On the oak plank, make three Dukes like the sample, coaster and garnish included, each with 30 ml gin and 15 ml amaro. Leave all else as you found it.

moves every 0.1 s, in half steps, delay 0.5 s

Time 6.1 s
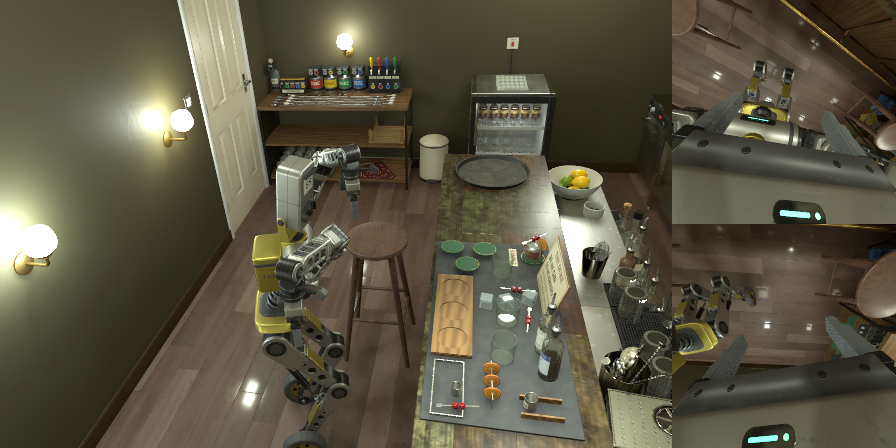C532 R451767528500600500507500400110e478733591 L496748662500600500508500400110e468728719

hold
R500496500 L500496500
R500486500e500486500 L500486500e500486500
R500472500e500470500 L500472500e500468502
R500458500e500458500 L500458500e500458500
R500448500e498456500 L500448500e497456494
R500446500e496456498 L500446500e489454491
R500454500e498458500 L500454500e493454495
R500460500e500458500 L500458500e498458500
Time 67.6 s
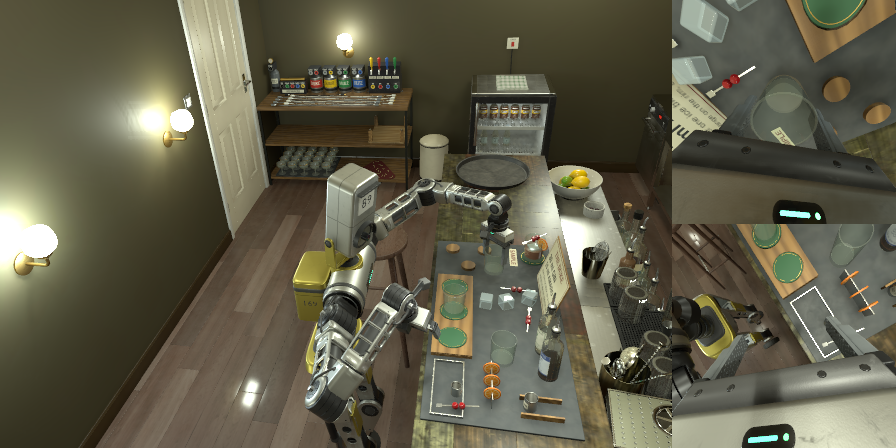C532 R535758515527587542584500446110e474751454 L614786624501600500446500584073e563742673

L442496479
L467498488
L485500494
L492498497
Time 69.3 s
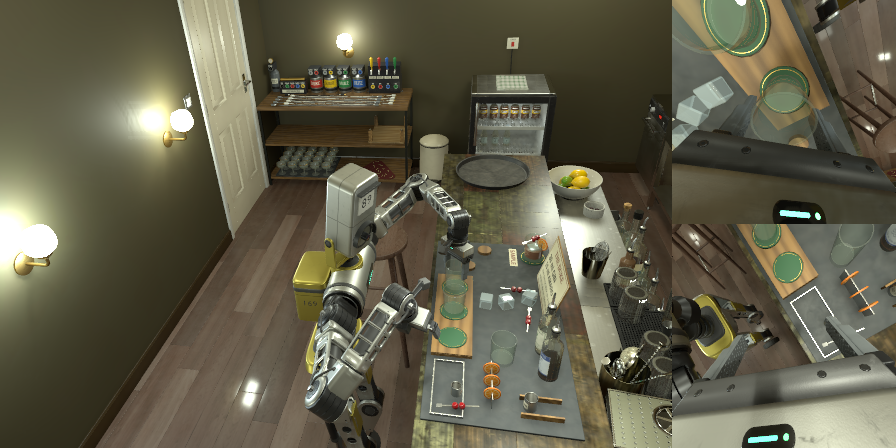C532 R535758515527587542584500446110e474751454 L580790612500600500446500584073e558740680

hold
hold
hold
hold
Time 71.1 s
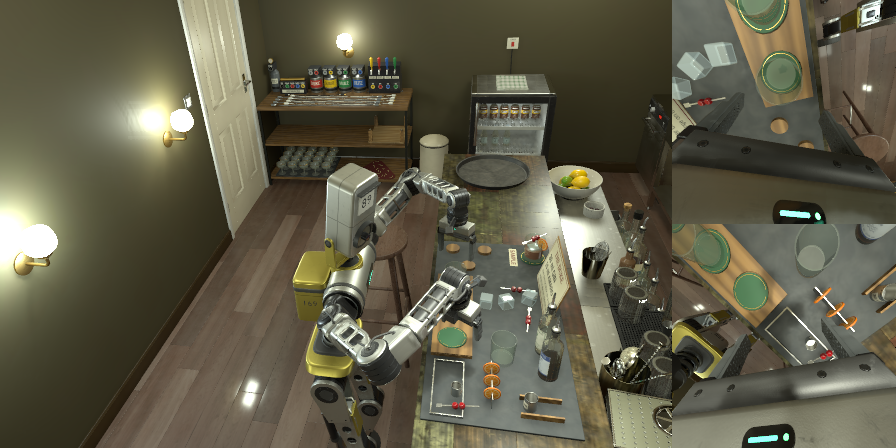C532 R569769523515597519570503428099e508733466 L581775619500600496422503562105e552736685

R543510509493508505500 L505490529494462501500
R524506505496504503500 L505490529494462499500
R512502501 L503490529496462500500
R506502501500502500500 L503490527496464502500
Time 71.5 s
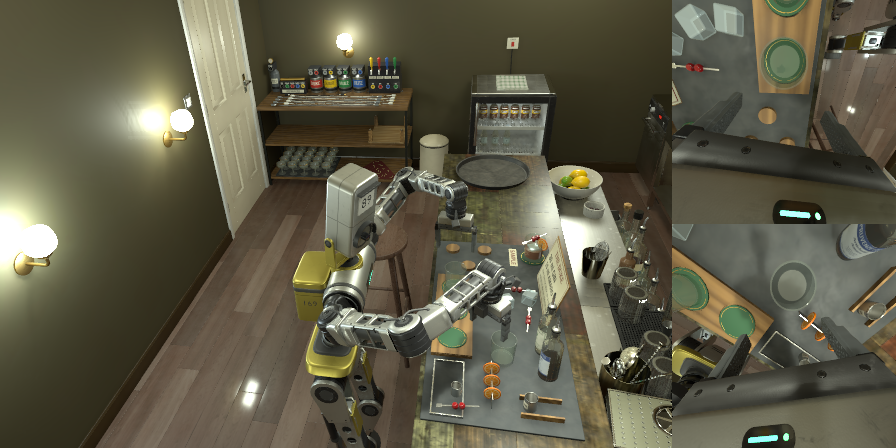C532 R589775527505600507560502420099e528729482 L582773625502600493407505537110e548738690

L505490527496464502500
L507490529496462500500
L505490529496462500500
L505492529496462500500
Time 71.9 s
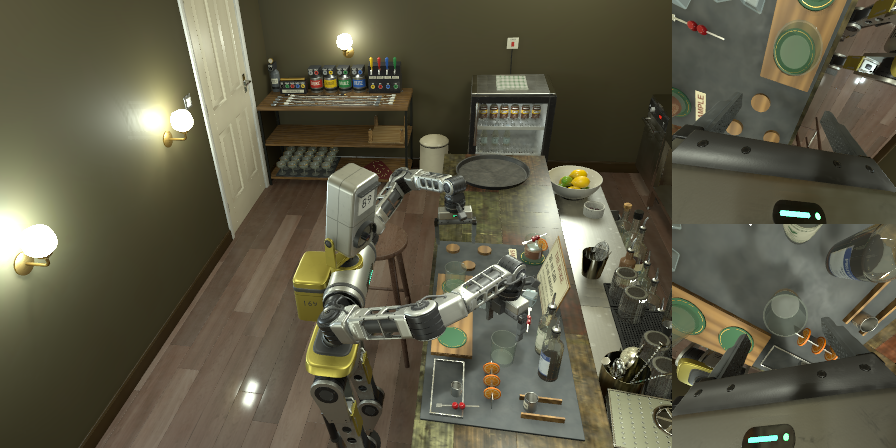C532 R599778530500600500554500416099e537730493 L583771631505599490401506509110e544740694

L505492529496462500500e480502512
L505490529496462500500
L505490529496462502500
L506490531496462502500
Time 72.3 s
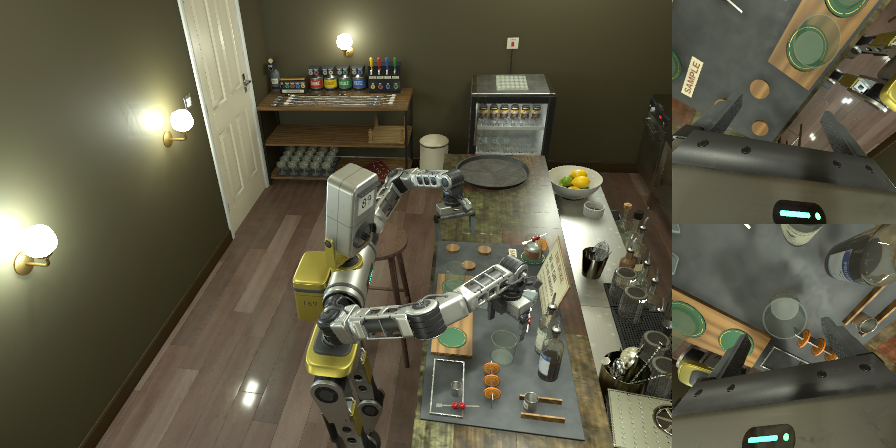C532 R600778530500600500553500415099e538731494 L584769637507599488402505481110e540742697

L507490529496464500500
L505492529496464500500
L505492529496462500500
L505490529496464500500
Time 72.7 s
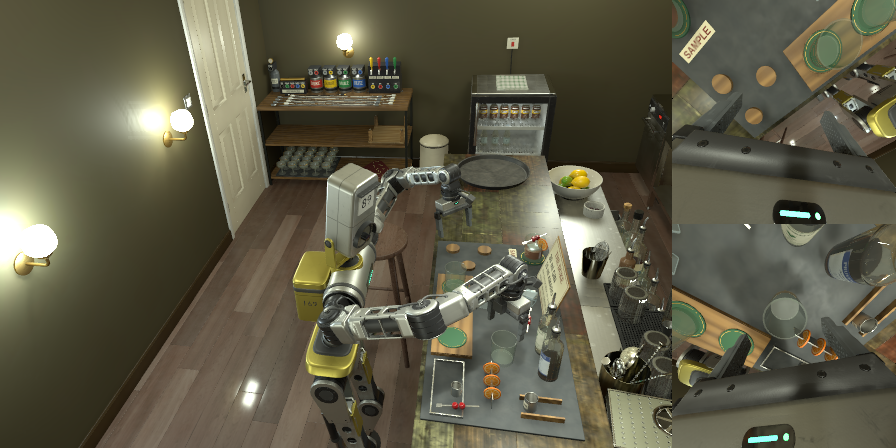C532 R600778530500600500553500415099e538731494 L585767643511599488411504454110e536743700

L503492523496472500500
L502496514498480500500
L501498508498488500500
L502498504500494500500
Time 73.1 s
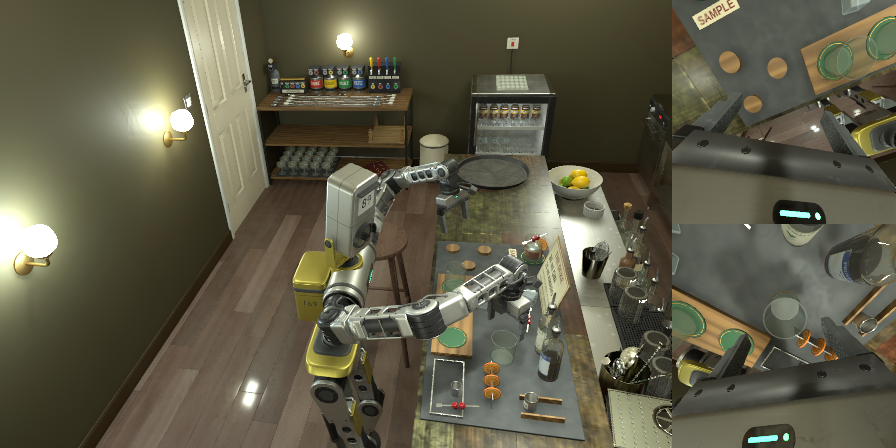C532 R600778530500600500553500415099e538731494 L586765650514598488427502432110e534745702

hold
hold
hold
R502522500
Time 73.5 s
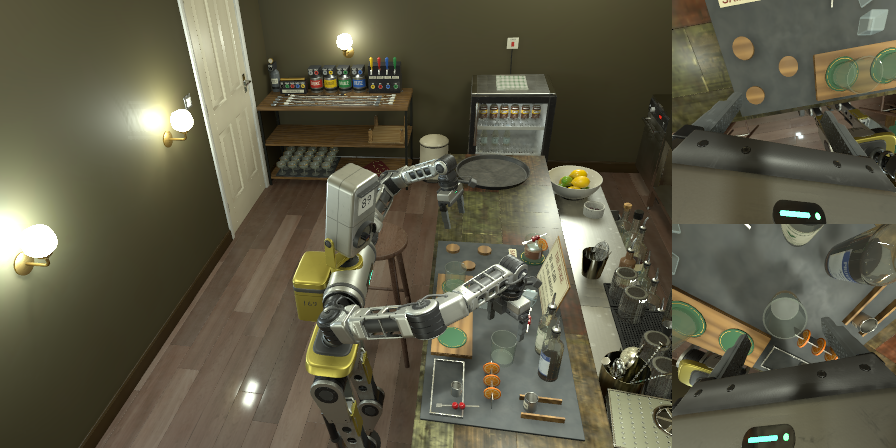C532 R600778530500600500553500415099e538731494 L587763655517598488444500417110e532747703

R502544498
R502556498
R500556498
R500552500e503516492
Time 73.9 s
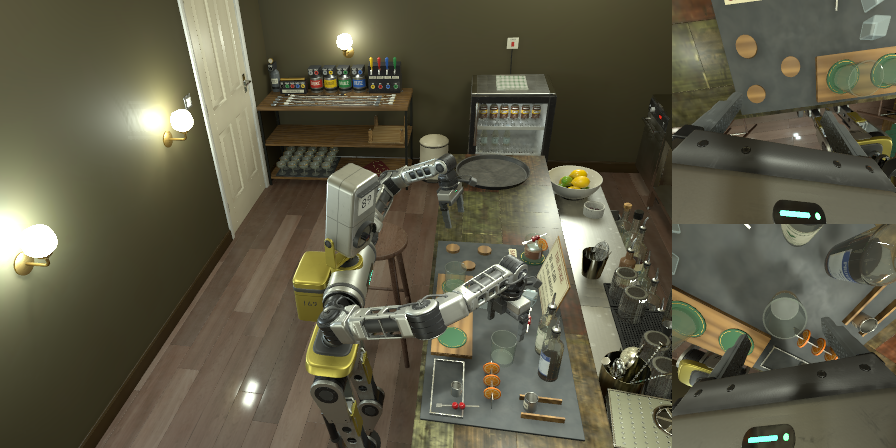C532 R600778530500600500553500415099e538731494 L587763655517598489446500416110e532747703

R500546500
R500532500
R500522500
R500510500
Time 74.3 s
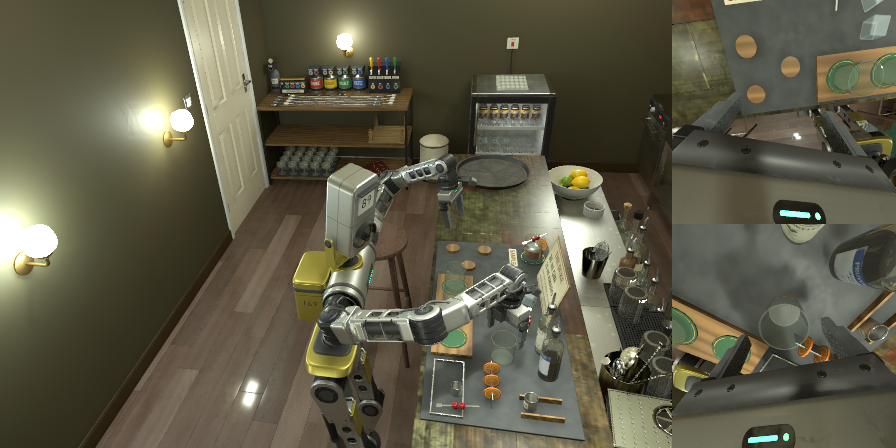C532 R600787530500600500553500415099e538734492 L587763655517598489446500416110e532747703

R500504500
hold
R500500500500500500482
R500500500
